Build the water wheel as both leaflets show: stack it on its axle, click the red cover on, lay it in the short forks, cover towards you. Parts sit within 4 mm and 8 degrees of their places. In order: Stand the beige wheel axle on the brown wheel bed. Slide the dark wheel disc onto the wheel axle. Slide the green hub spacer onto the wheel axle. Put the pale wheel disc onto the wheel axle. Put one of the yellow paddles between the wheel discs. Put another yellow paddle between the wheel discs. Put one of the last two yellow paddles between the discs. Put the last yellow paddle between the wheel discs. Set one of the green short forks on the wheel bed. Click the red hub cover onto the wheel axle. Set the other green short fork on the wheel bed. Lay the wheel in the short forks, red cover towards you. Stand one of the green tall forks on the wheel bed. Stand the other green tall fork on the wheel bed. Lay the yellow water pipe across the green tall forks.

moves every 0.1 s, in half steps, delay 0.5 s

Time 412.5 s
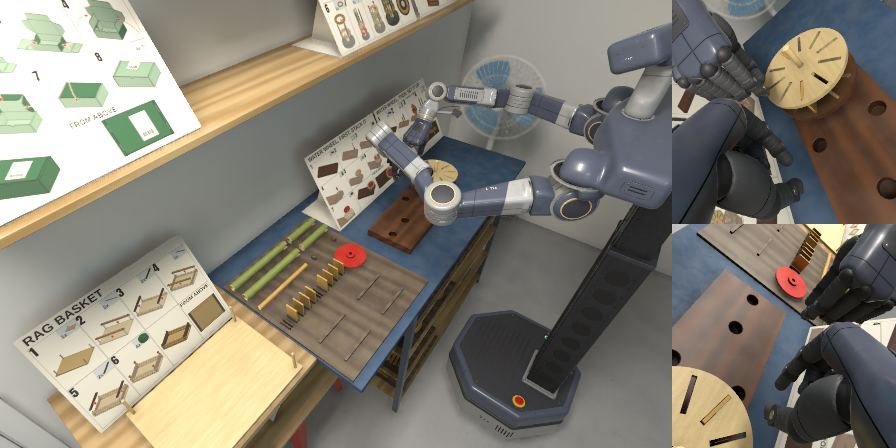C542 R573698555500600500438500422005t516532625i516561625m507544574r490540566l479540560e663653576 L552698528500600501439501421005t515467624i516439625m506456574r490459566l478461559e567659441

R504500500 L504500500
R505500502
R505498502
hold
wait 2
Re495518494
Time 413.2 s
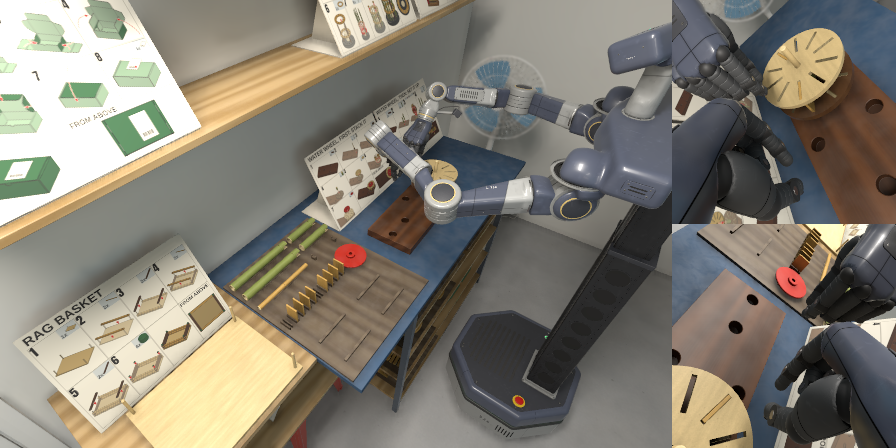C542 R573698555500600500438500422005t516532625i516561625m507544574r490540566l479540560e663653576 L551698528500600500438500422005t515467624i516439625m506456574r490459566l478461559e567659442

Re490534489
Re489540485
Re488538484
Re488532484
Re487530482
Re487526482
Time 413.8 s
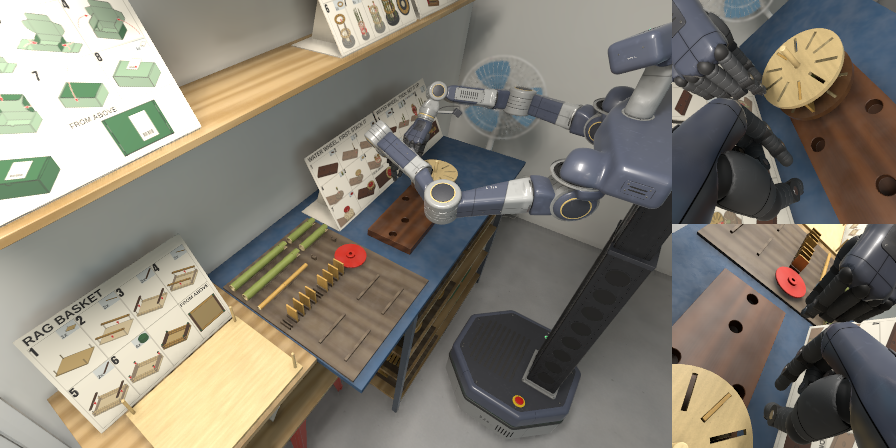C542 R573698556500600500438500422005t516532625i516561625m507544574r490540566l479540560e664655576 L551698528500600500438500422005t515467624i516439625m506456574r490459566l478461559e567659442

hold
hold
hold
B500503500
B500508500
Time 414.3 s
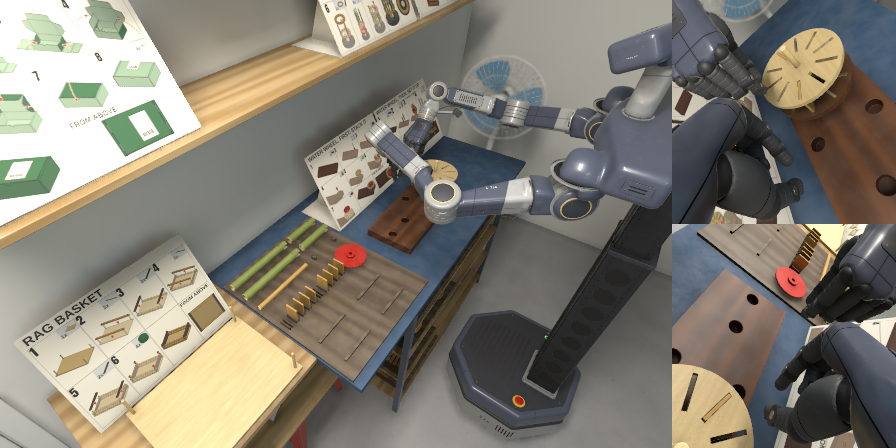C542 R573698556500600500437500422005t516532625i516561625m507544574r490540566l479540560e661665572 L551698528500600500438500422005t515467624i516439625m506456574r490459566l478461559e567659442

L501500497 B500515500
B500523500
B500530500
B500535501
B500541501
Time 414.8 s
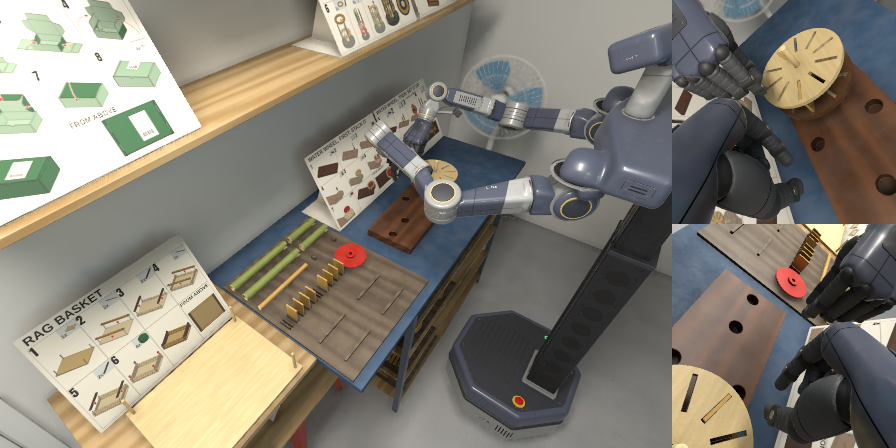C542 R573698555500600500438500422005t516532625i516561625m507544574r490540566l479540560e660666571 L551698528500600500438500422005t515467624i516439625m506456574r490459566l478461559e567659442

B500546500
B500551500
B499555500
B499559500
B500561501
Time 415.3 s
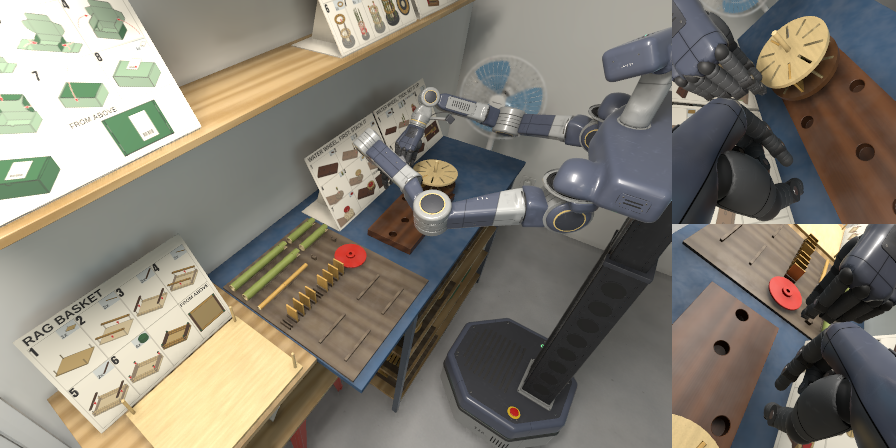C542 R563698543500600500438500422005t516532625i516561625m507544574r490540566l479540560e652666560 L541698515500600500438500422005t515467624i516439625m506456574r490459566l478461559e558659431

B500564501
B500565500
B500566500
B500566501
B500565501
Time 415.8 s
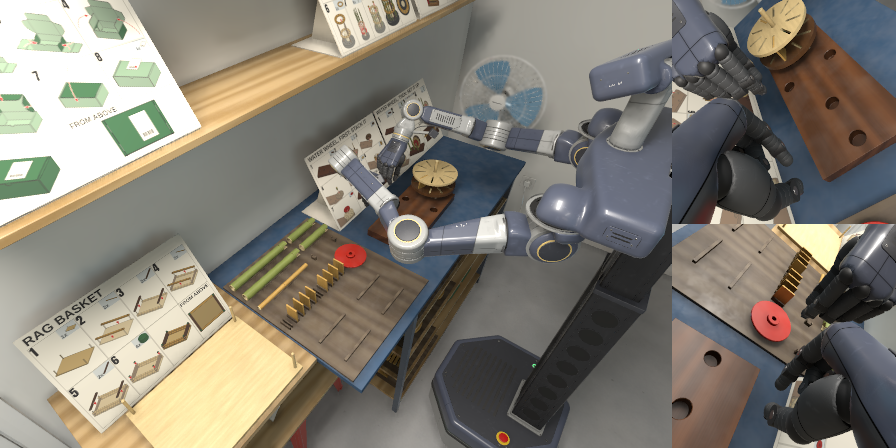C542 R544698519500600500438500422005t516532625i516561625m507544574r490540566l479540560e634666537 L522698491500600500438500422005t515467624i516439625m506456574r490459566l478461559e540659408

B500564500
B499562500
B499559500
B500555501
B500551501
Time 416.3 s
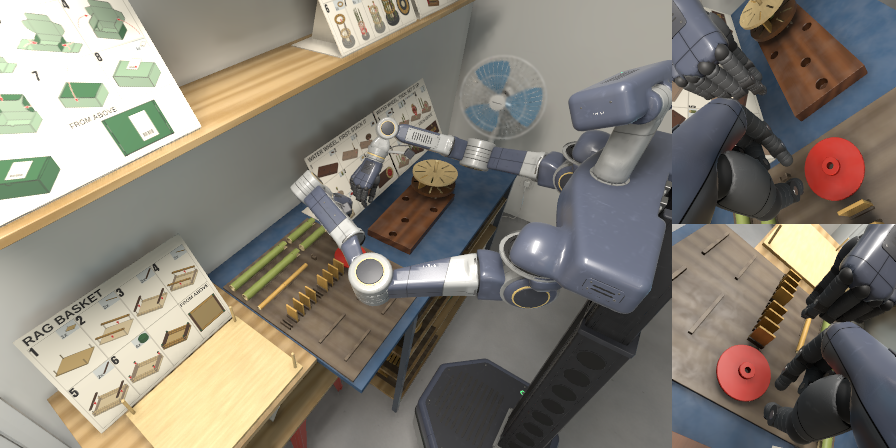C542 R520698490500600500438500422005t516532625i516561625m507544574r490540566l479540560e610666509 L499698462500600500438500422005t515467624i516439625m506456574r490459566l478461559e517659380

B500546500
B500541500
B500535500
B500529500
B500522500
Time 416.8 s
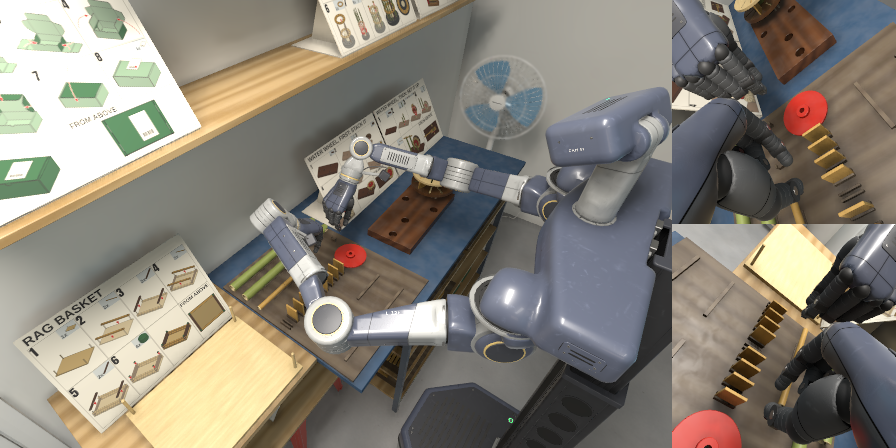C542 R500698463500600500438500422005t516532625i516561625m507544574r490540566l479540560e589666482 L478698436500600501438501421005t515467624i516439625m506456574r490459566l478461559e496659353

B500516500
B500509500
hold
hold
R504512500 L504510500
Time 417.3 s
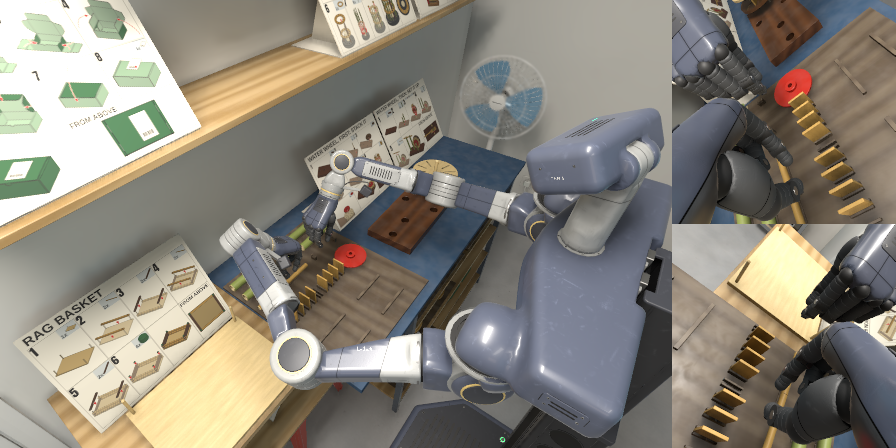C542 R487698448500600500438500422005t516532625i516561625m507544574r490540566l479540560e576666465 L465698420500600501438501421005t515467624i516439625m506456574r490459566l478461559e483659336

R503528496 L503528496
R500554491 L500554491
R501574488 L500574491
R502584490 L503582492e508538498
R504580494500498500500 L504578494e509534500
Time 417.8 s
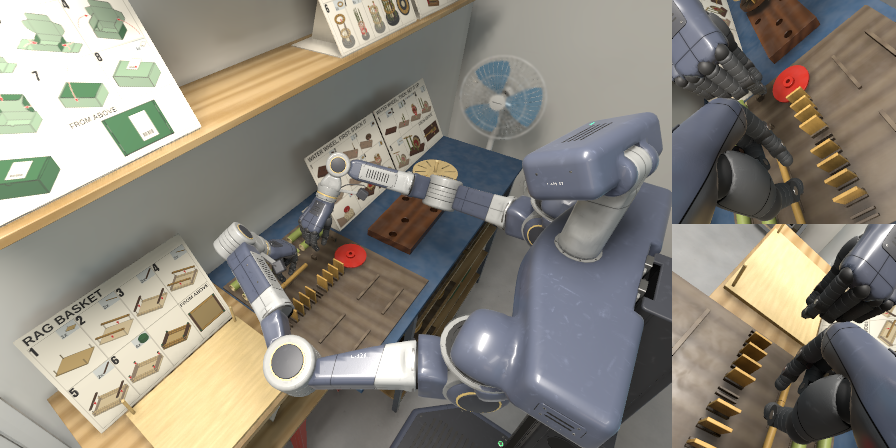C542 R485698446500600500438500422005t516532625i516561625m507544574r490540566l479540560e573666462 L464698418500600500438500421005t515467624i516439625m506456574r490459566l478461559e480659332

R505560496 L504558494e509526500
R503536496 L505536496
R503514496 L503516496
hold
hold
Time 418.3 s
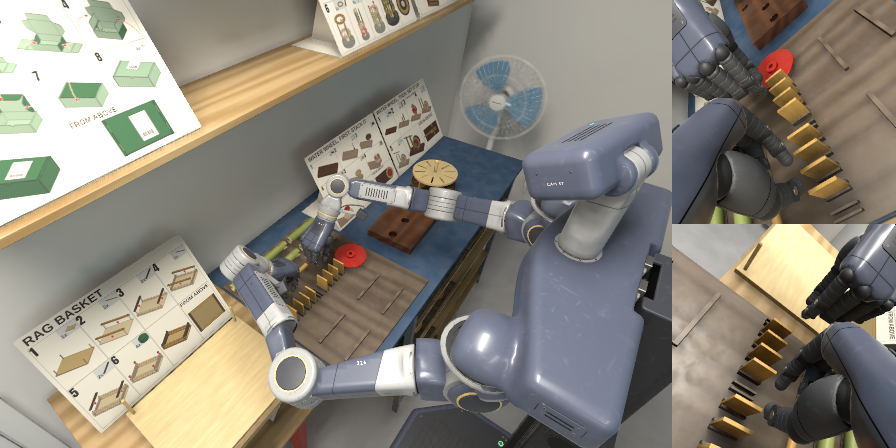C542 R485717444500600500438500421005t516532625i516561625m507544574r490540566l479540560e574675459 L463717416500600500438500421005t515467624i516439625m506456574r490459566l478461559e481667331

hold
hold
hold
R502498499
hold
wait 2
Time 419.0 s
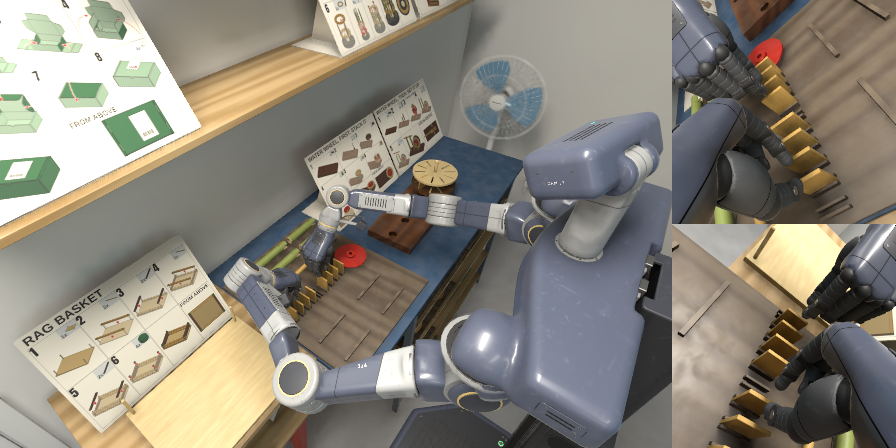C542 R485724443500600500439500421005t516532625i516561625m507544574r490540566l479540560e574679458 L464724416500600500438500421005t515467624i516439625m506456574r490459566l478461559e483672331

R503506496 L504506498
R503516496 L504516498
R501526497499500503500 L501526497498498501500
R501530497 L501530497
R504526498 L502524499
R502518499 L502518499
R502508499
L504500498
hold
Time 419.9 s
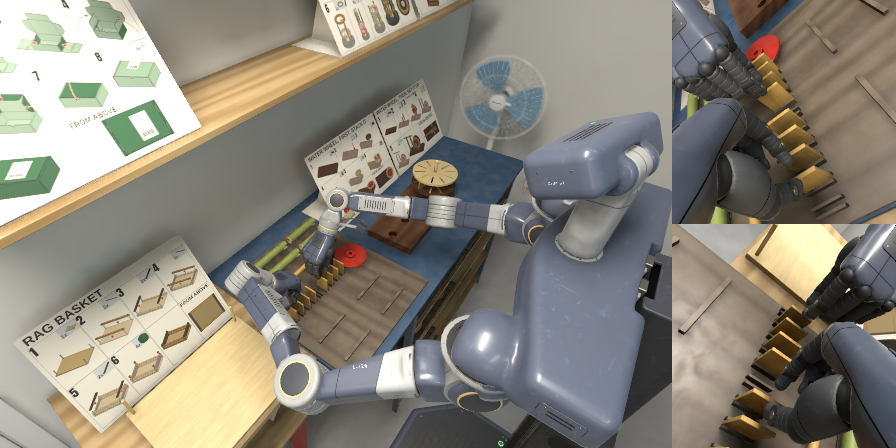C542 R485727443500600500439500421005t516532625i516561625m507544574r490540566l479540560e574680457 L463727415500600500439500421005t515467624i516439625m506456574r490459566l478461559e483673331

Rt499505500i500496500 Lt500496500i500503500
Rt499506500i500495500 Lt500495500
Rt500506500i501495500 Lt500495500i500504500
Rt500506500i501495500 Lt500496500i501504500
Rt500506500i501495500 Lt500496500
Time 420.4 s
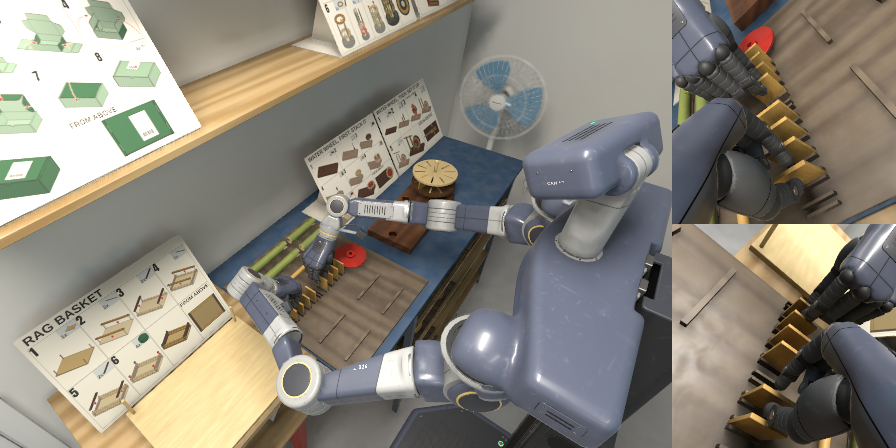C542 R485732443499600500439499421005t516532625i516561625m507544574r490540566l479540560e575682456 L463732415500600500439500421005t515467624i516439625m506456574r490459566l478461559e484675331

Rt500503499i500497499 Lt500496500i501504500
Rt501505498i501495498m500500498r500501498l500500498 Lt500498499i500502499
Rm500500497r500500497 Lt500497498i500504498m500500498r500500498l501500499
Rt501507498i501493498m500500497l500500497 Lt500494498i500506498m500500497r500500497l501500498
Rm500500497r500500497 Lm500500497l501500497
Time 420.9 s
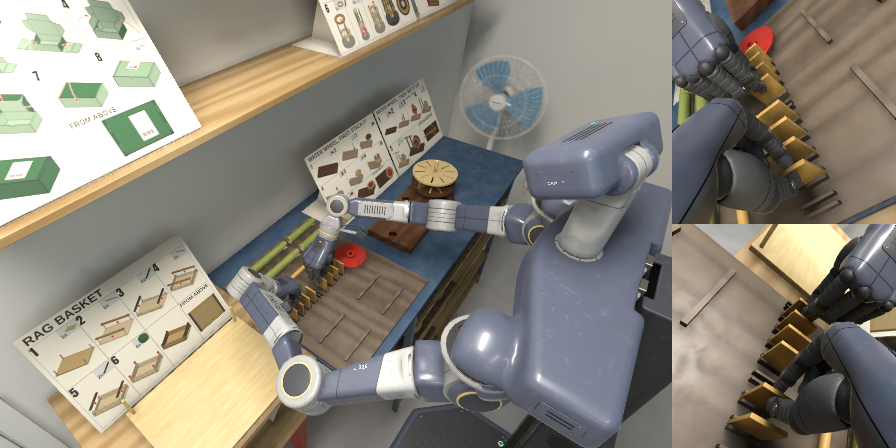C542 R485732443499600500439499421000t515539625i516556626m507544574r490540566l479540560e575682456 L463732415500600500439500421000t515462625i516443625m506456574r490459566l478461559e484675331

Li501505499m500500497r500500497
hold
Lm500500498r500499498l500499499
R504496498m500500499r499501499l500500499
R504486498 L503488501
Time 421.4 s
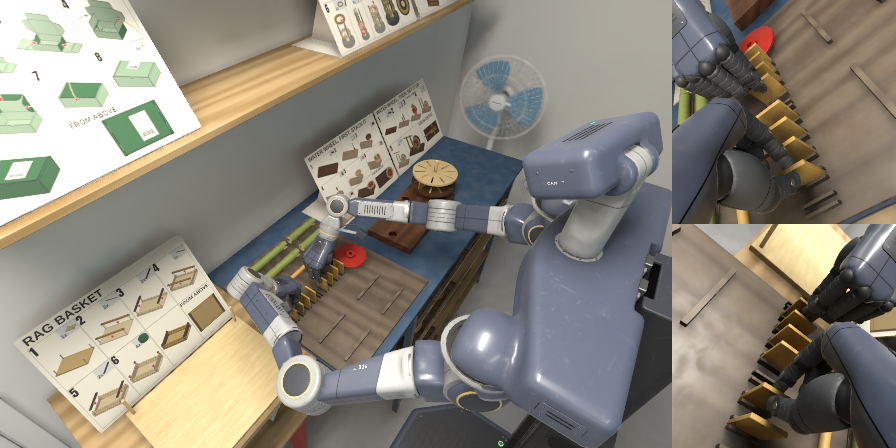C542 R485732443499600500439499421000t515540625i516555626m507544571r490540563l479540557e575682456 L463732415500600500439500421000t515461624i516444625m507456572r490459564l479461558e484675331

R502474499 L504474500
R503456501e494476512 L504456498
R504440500 L503442496
R506422499500504500500 L507424497e488462493
R505410497500508500500 L514410491500498500500e486458485
R512424497500520500500 L526410476500490500500e490468460
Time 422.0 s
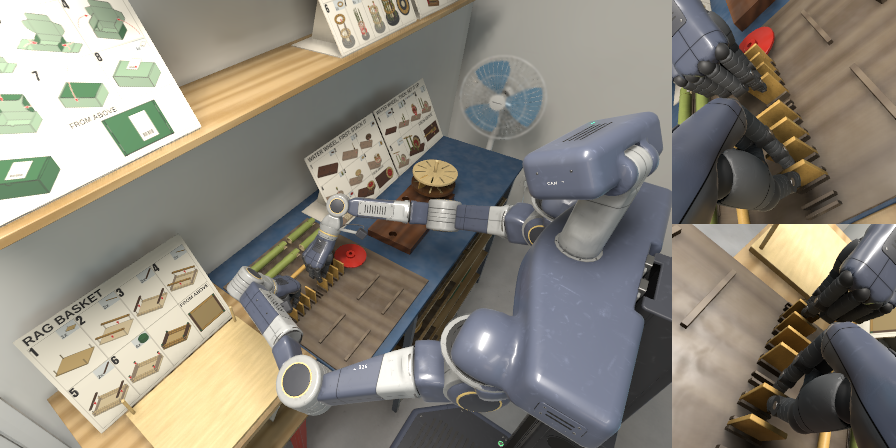C542 R485731443499600500439499421000t515539625i516555626m507544569r490541561l478540555e575682456 L463731415500600500439500421000t515460624i516444626m507456569r490459561l479460555e484675331

R517450494500530500500 L546420462500486500500e494478441
R521468492500534500500 L556430451500482500500e500484429
R521474492500536500500 L561436447500480500500e504488429
R519478493500536500500 L558442450499480498500e507484435
R517480494498536501500 L552450455499482498500
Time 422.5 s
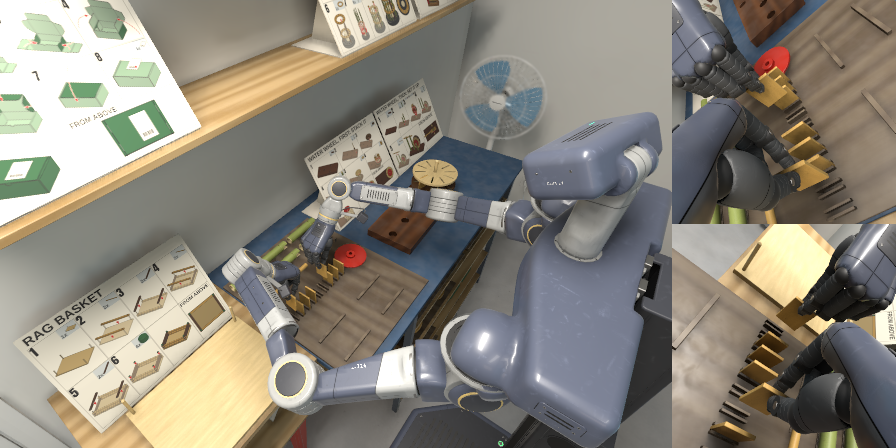C542 R485713443499600500436499423000t515539625i516555626m507544568r490541561l478540555e575675460 L464713414500600500439499420000t515460624i516444626m507456569r490459561l479460555e481667328

R518478496498536501500 L536464469500488500500
R518478496500536500500 L523478483500494500500t502495499
R517478494499536498500 L512490492
R519478493500536500500e509490509 L505496497499500498500
R520478495500536500500e509488509
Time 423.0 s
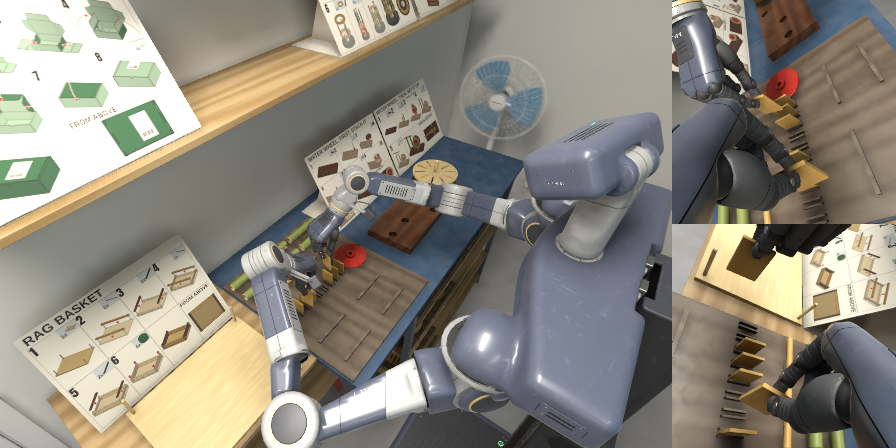C542 R490703441499600501415500447000t515539625i516555626m507544568r490541561l478540555e584676466 L479694402499600500454499411000t515460624i516444626m507456569r490459561l479460555e481662308

R520478495500536500500e503490505 L502500499
R519478493500534500500e497490504 L502500499
R519478493500534500500e495488503
R519476493500536500500
R519478493500536500500
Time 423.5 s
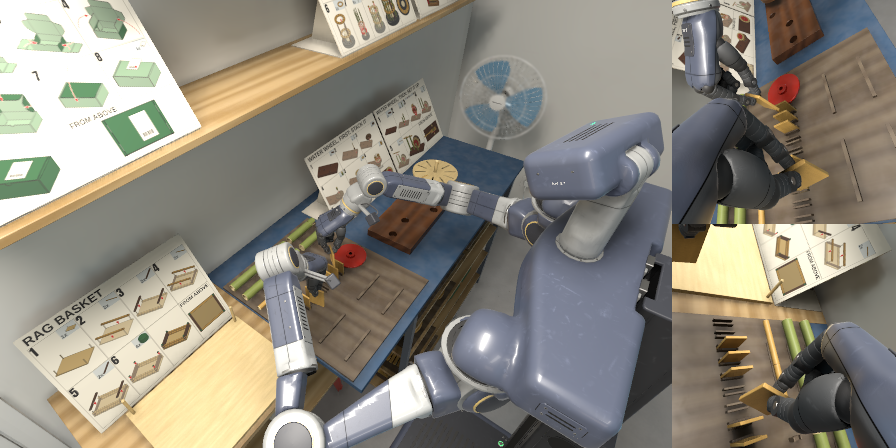C542 R494697440499600500402499480000t515539625i516555626m507544568r490541561l478540555e588676468 L484688397499600500460500409000t516460625i516444626m507456569r490459561l479460555e483660302

R517480494500534500500
R515480495499530498500
R512486497499520498500
R507492497502512499500
R505496497
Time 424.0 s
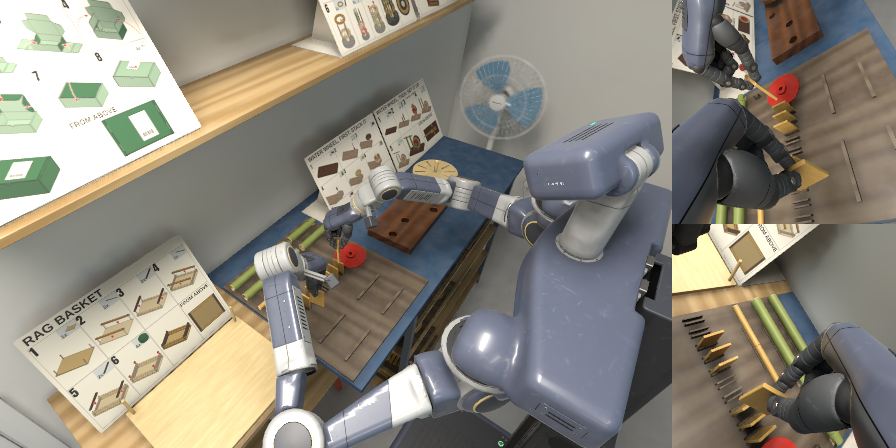C542 R499691438499600501401498514000t515539625i516555626m507544568r490541561l478540555e588673469 L484688397500600500459500409000t516460625i516444626m507456569r490459561l479460555e483660302

hold
hold
hold
B500497500
B500490500
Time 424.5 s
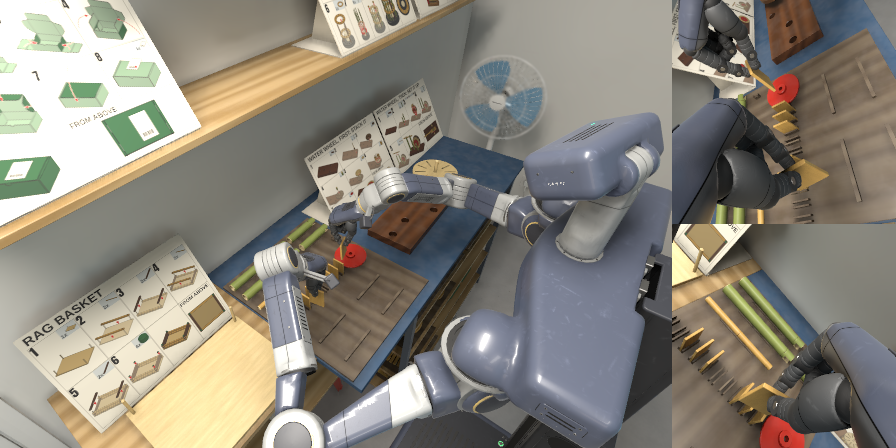C542 R502687437499600501407499537000t515539625i516555626m507544568r490541561l478540555e585670469 L484688397500600500459500409000t516460625i516444626m507456569r490459561l479460555e483660302

B500481501
B500473501
B500467500
B500460500
R503498501498500501500 B501454501
B501449502
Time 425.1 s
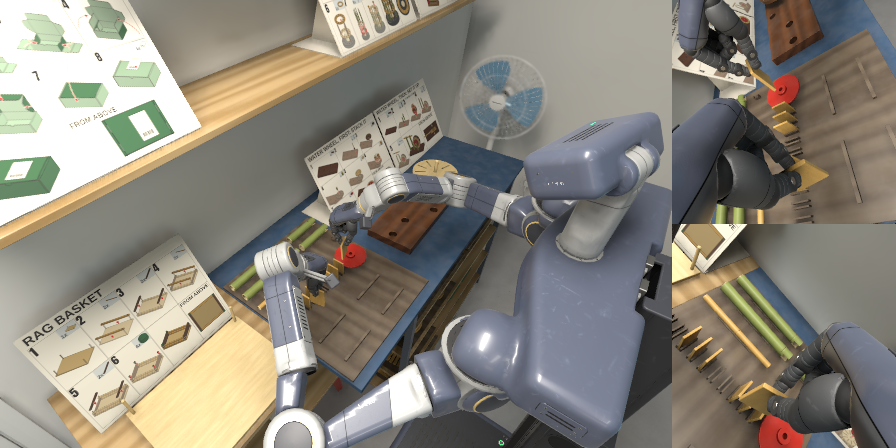C542 R503687438500600501407499538000t515539625i516555626m507544568r490541561l478540555e586670470 L485688398500600500459500409000t516460625i516444626m507456569r490459561l479460555e484660304

B500444501
B500440501
B500436501
B500434502
B501432502
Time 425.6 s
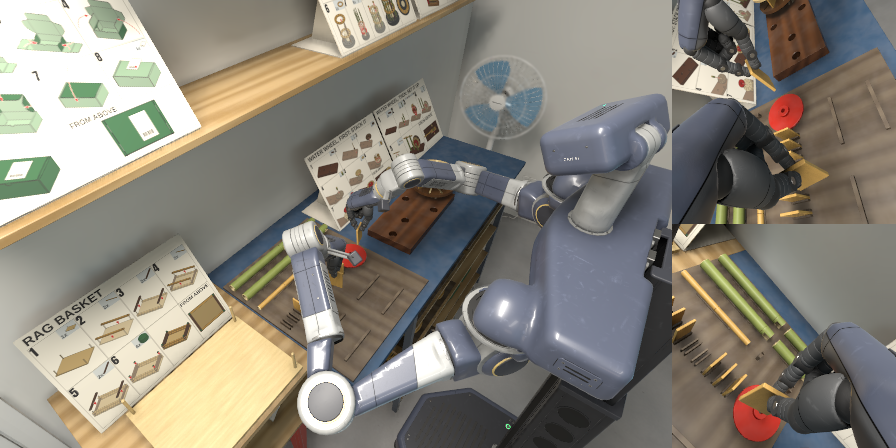C542 R515687454499600501407499537000t515539625i516555626m507544568r490541561l478540555e598670486 L498688414500600500460500409000t516460625i516444626m507456569r490459561l479460555e496660319

B501431501
B500430501
B500431502
B501433502
B501435501
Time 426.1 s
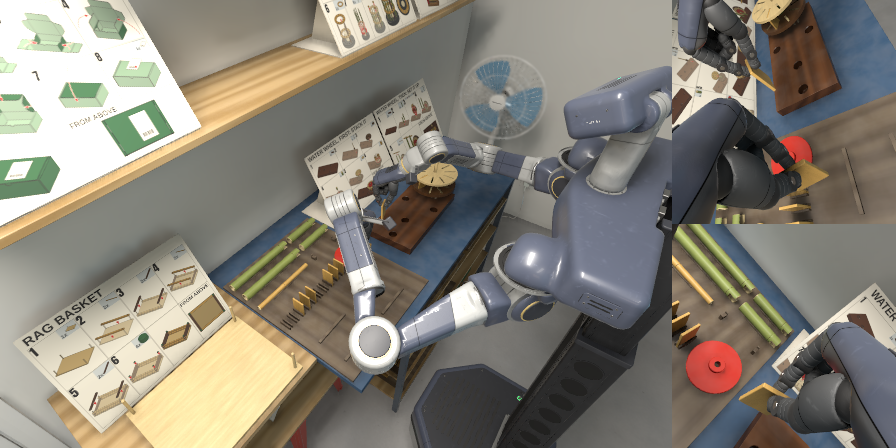C542 R536687480499600500407499537000t515539625i516555626m507544568r490541561l478540555e618670512 L519688440500600500460500408000t516460625i516444626m507456569r490459561l479460555e518660345

B500438501
B500443501
B500448501
B500453501
B500458501
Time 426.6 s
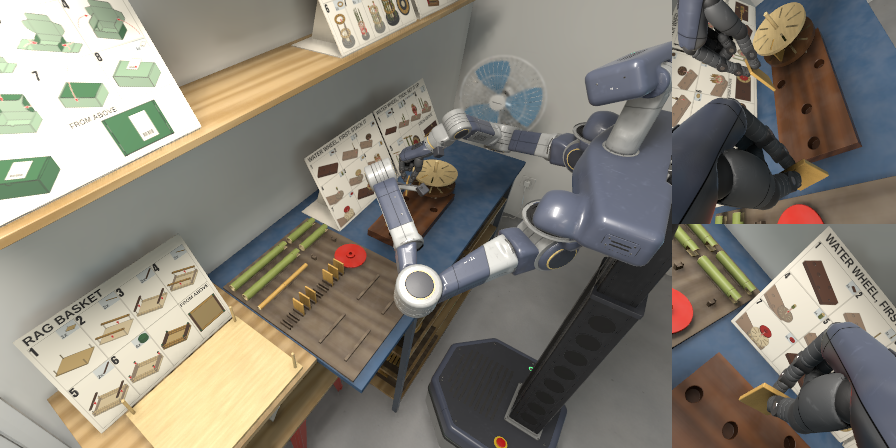C542 R559687511499600500407499536000t515539625i516555626m507544568r490541561l478540555e641670543 L542688470500600500461499408000t516460625i516444626m507456569r490459561l479460555e542660375

B500465501
B500472501
B500479500
B500486500
B500494500
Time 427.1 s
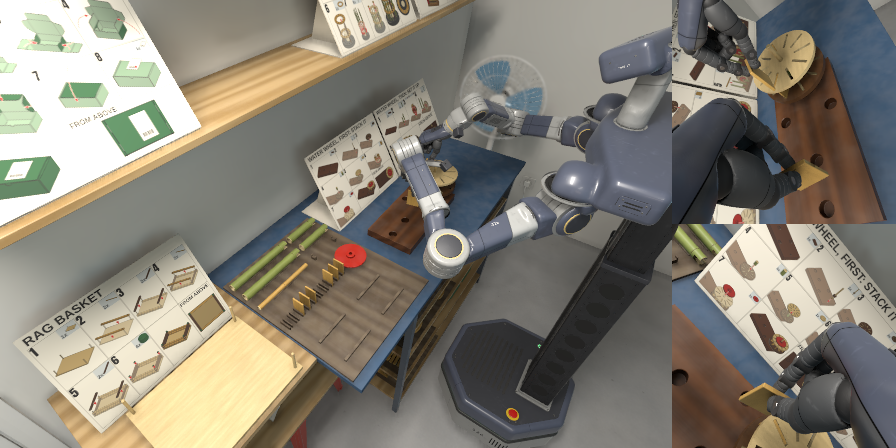C542 R578687535499600500407499536000t515539625i516555626m507544568r490541561l478540555e660670568 L561688495500600499461499408000t516460625i516444626m507456569r490459561l479460555e561660399

hold
hold
R503512496
R507528501501502502500
R512550506503506505500
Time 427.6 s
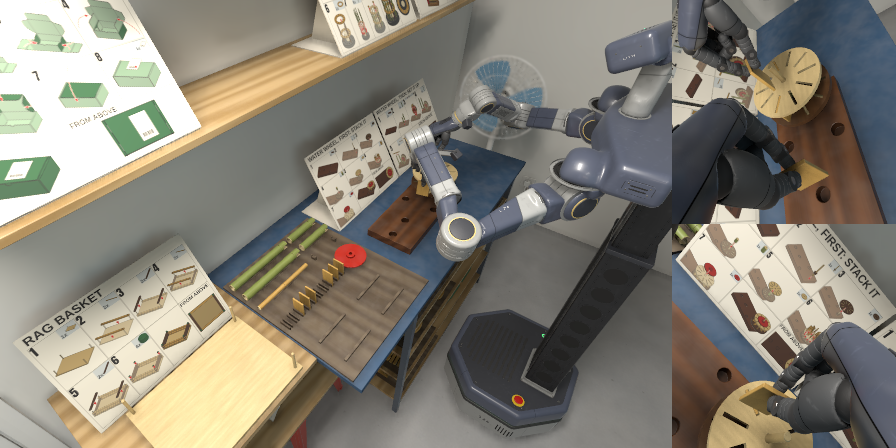C542 R587687547499600500407499536000t515539625i516555626m507544568r490541561l478540555e668670579 L570688506499600499461499408000t516460625i516444626m507456569r490459561l479460555e570660411

R513564505503506505500
R510554502502504504500
R507534501502502504500
R504516500e510506502 Lt500495498
hold
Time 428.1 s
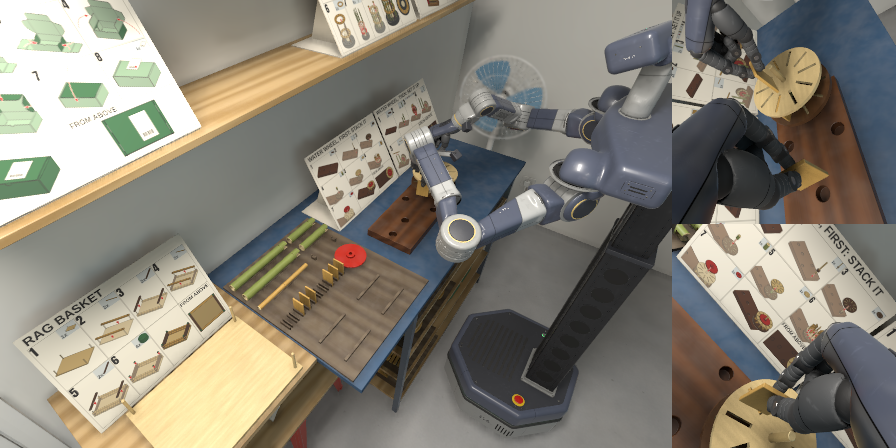C542 R587690546499600501407499536000t515539625i516555626m507544568r490541561l478540555e670672579 L569688505500600500461500408000t516460625i516444626m507456569r490459561l479460555e570660411

hold
hold
R504500498
hold
R503502501
